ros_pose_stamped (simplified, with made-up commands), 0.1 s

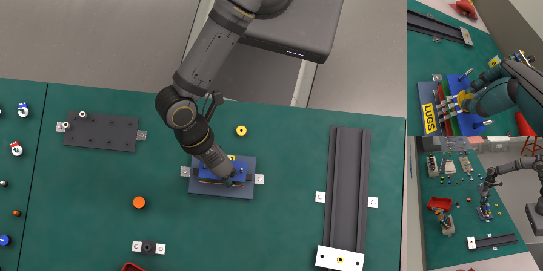R 506 25 94, -3 9 -100, 65 76 5, 8, tips 13 28 104, 18 48 105, 4 49 104. Base. Camera 703 50 1344, -20 -6 -98, -27 96 -1
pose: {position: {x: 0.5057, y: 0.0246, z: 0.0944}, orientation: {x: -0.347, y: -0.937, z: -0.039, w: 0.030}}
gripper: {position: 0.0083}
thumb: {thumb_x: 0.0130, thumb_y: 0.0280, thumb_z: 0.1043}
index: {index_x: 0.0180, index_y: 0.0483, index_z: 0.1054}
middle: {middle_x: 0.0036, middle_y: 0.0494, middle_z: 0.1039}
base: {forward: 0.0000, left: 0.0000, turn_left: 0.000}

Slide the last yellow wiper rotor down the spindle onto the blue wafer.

pose: {position: {x: 0.5055, y: 0.0241, z: 0.0989}, orientation: {x: -0.347, y: -0.936, z: -0.037, w: 0.031}}
gripper: {position: 0.0123}
thumb: {thumb_x: 0.0130, thumb_y: 0.0265, thumb_z: 0.1044}
index: {index_x: 0.0180, index_y: 0.0508, index_z: 0.1055}
middle: {middle_x: 0.0036, middle_y: 0.0520, middle_z: 0.1040}
